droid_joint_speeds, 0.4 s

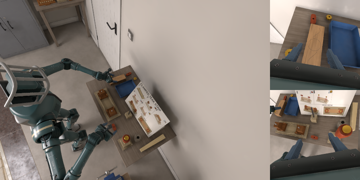R joints 112 99 -94 129 -87 68 10, 397 -353 1100, 57 24 -79, 38 -92 -1, 80. L joints 62 27 -78 76 -152 54 59, 665 136 870, 71 -4 -70, -6 -100 -1, 74. Torso joints 415. Base. Camera 330 -601 2189, 31 35 -88, 86 -49 10

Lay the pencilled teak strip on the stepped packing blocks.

[0.00, 0.00, 0.00, 0.00, 0.00, 0.00, 0.00, 0.28, -0.04, -0.22, -0.02, -0.53, 0.01, -0.31, -0.13, 0.33, 0.000, 0.000, 0.000, 0.000]
